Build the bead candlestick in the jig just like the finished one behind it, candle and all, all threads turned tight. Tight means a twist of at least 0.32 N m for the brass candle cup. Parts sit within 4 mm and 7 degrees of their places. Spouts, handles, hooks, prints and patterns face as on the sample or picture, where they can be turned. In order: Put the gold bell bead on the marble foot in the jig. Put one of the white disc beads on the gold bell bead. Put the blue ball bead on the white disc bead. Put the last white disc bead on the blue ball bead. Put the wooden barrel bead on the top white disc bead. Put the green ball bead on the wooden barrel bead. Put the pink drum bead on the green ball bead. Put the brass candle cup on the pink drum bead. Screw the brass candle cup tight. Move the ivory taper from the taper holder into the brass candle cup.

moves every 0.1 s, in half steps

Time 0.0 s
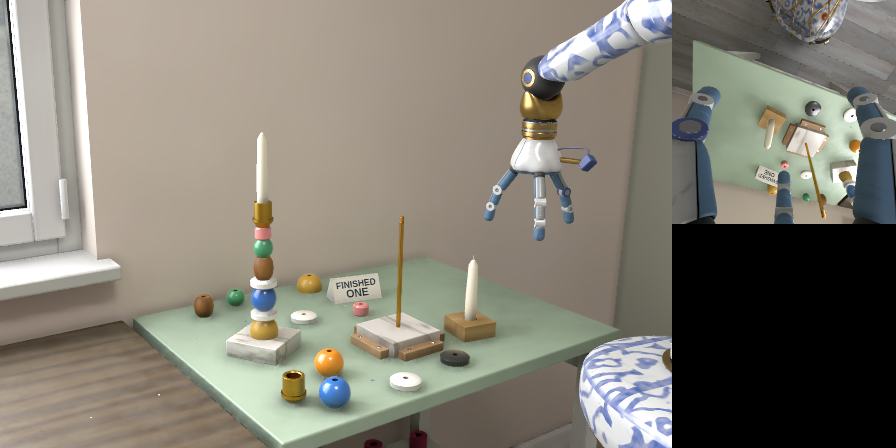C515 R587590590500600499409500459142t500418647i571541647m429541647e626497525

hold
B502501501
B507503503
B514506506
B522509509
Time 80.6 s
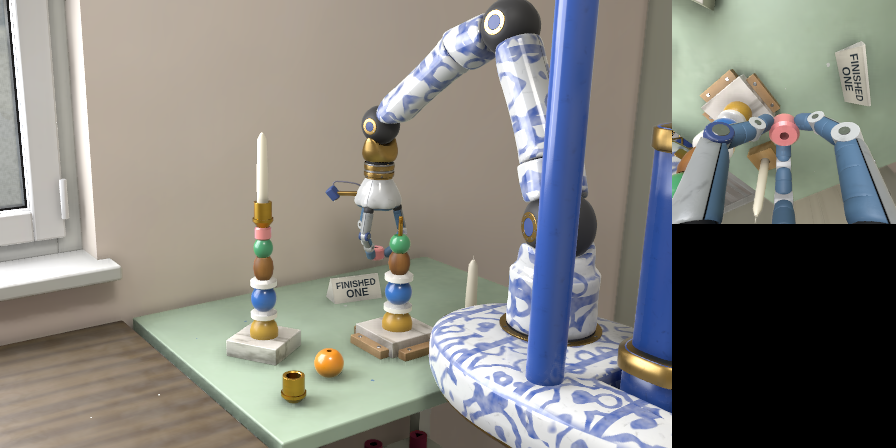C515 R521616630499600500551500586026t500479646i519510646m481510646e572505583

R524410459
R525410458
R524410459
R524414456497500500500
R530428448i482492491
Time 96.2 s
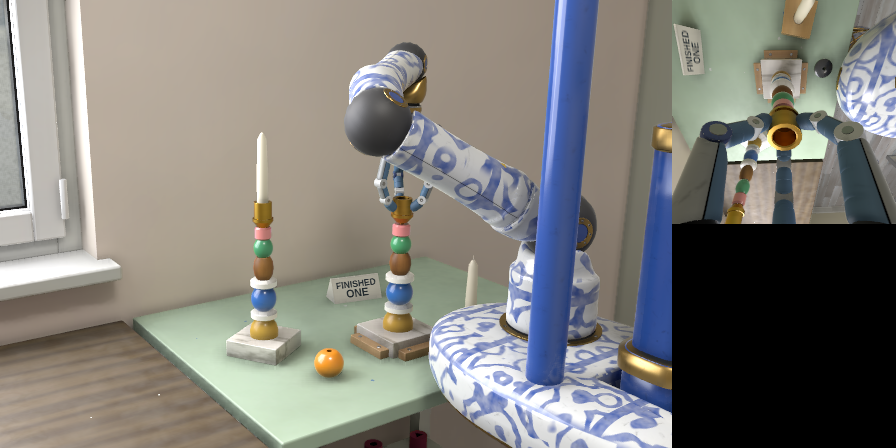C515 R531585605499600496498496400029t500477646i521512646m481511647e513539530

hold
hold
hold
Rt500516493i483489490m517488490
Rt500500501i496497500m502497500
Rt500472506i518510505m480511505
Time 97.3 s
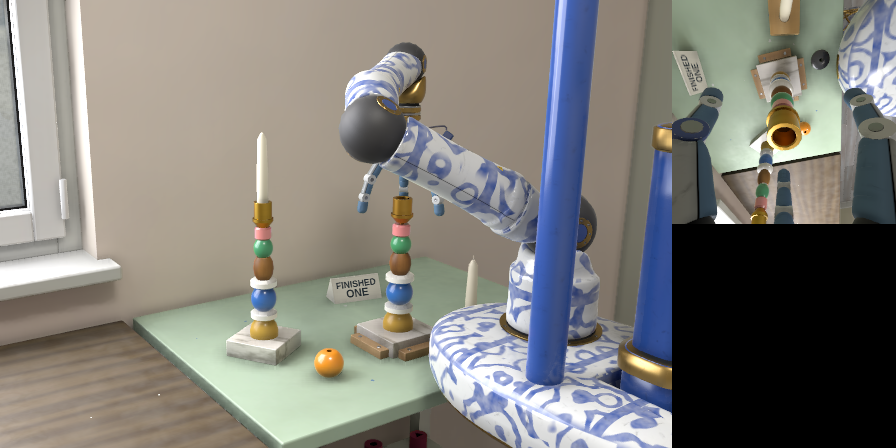C515 R531585605500600496486496401141t500420648i568539648m432539648e512541531

Rt500497499
hold
R500500500499474501500t500510500i496497500m504498500
R500500500500428503500t500513500i491495500m509495500
R503502500500392506500i490494500m509495500e538446482
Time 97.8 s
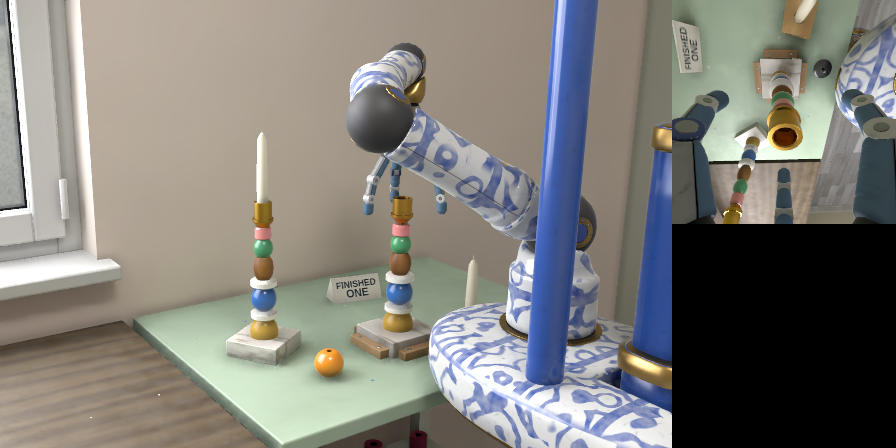C515 R530585605500600495520496402129t500429647i564537647m436537647e515537529

R503502500500382506500t500507499i491495499m508495499
R500502500500382506500t500506499i491495499m508495499
R500500500501380504500t500505500i490495500m509495500e554438489
R500500500501380507500t500506500i489494500m510494500
R500502500501382507500t500507500i489494500m510494500
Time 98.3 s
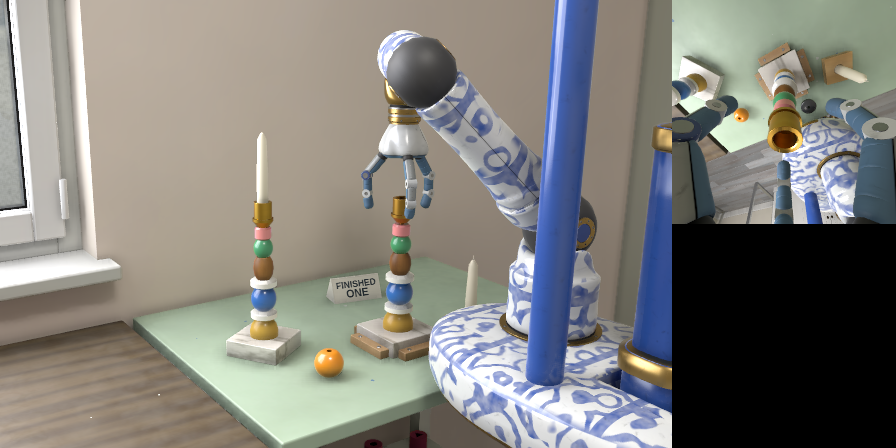C515 R531586605499600495593499462105t500437647i550529647m448530647e528520527

R500502500500382506500t500507500i490494500m510494500e564444504
R500502500501380504500t500507500i490494498m510494500
R501502501501380504500t500508500i490494494m510494496
R501502501500382506500t500508500i490494491m510494492
R500500500500382506500t500509500i489493488m511494488e576456528
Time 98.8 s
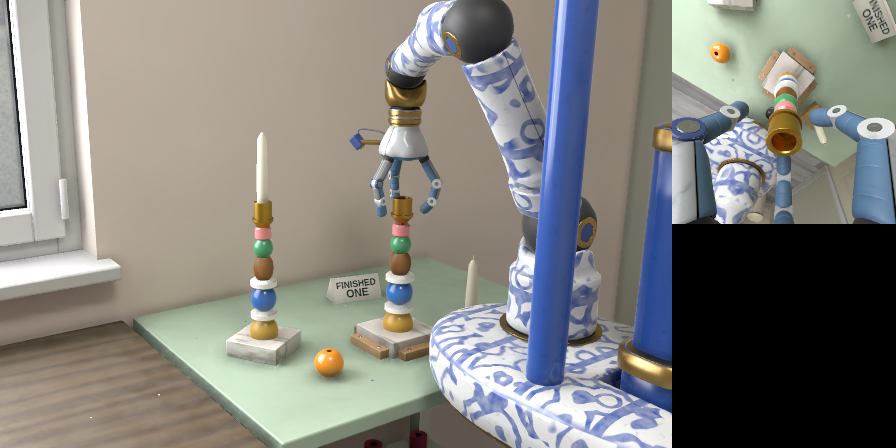C515 R531587605499600495569504572068t500450647i532519639m466519641e548506530

R500500500500382506500t500510496i496497494m509495489
R500502500500382506500t500512491i497498495m504498494
R501502501500380506500t500512488i498499498m503499497
R500502500501380504500t500511492m502499499e571478542
R500502500501382504500t500508500i493496497m508495497
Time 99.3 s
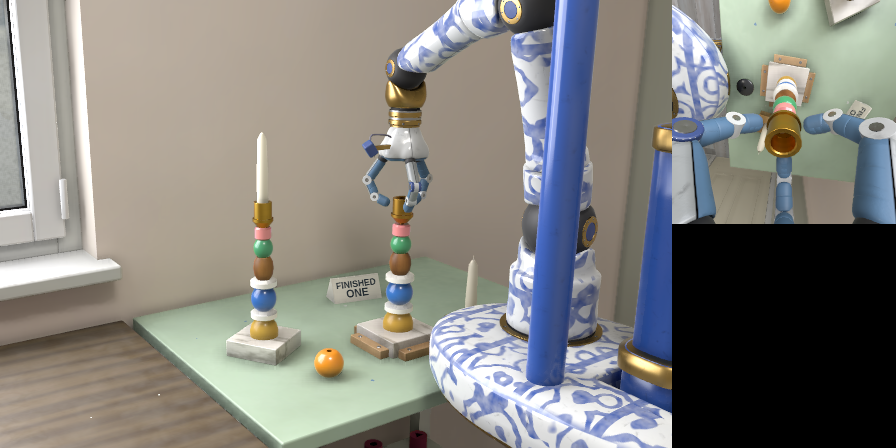C515 R531587605500600496468504595045t500468635i527515633m474515632e568497541

R500502500501384504500t500498501i499500500m500499500
R500502500500382506500t500499497m499501501
R500502500499382504500t500500497i500501500m499501500
R500502500500380503500t500505498i494496497m506497497
R500502500501380504500t500501499i501500500m499501500
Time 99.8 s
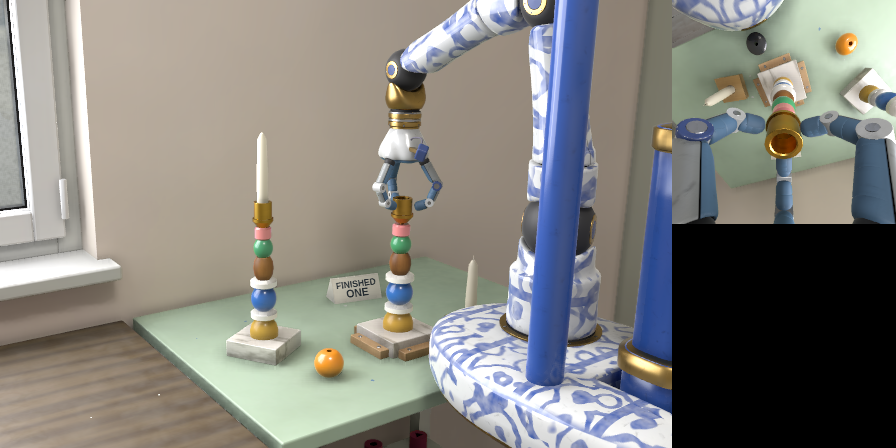C515 R531588605500600496401500515038t500471634i522513631m478513631e578495549

R500502497500380506500t500500499
R501502499500380506500i505503502
R501502501501382504500i502501501
R500502500501382504500
R499502499501380504500
